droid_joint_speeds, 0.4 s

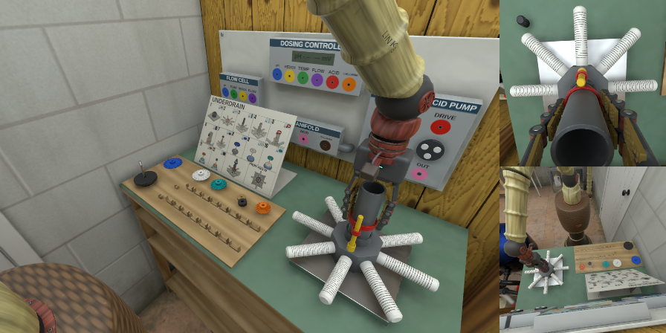R joints 36 30 32 69 0 49 -23, 577 -396 163, 0 -1 -100, 22 98 -1, 58. Torso joints 289. Base. Camera 112 -348 571, 73 39 -56, 45 -89 -3

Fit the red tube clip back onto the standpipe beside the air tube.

[0.00, 0.01, 0.00, 0.00, 0.00, 0.00, 0.00, 0.49, 0.000, 0.000, 0.000, 0.000]
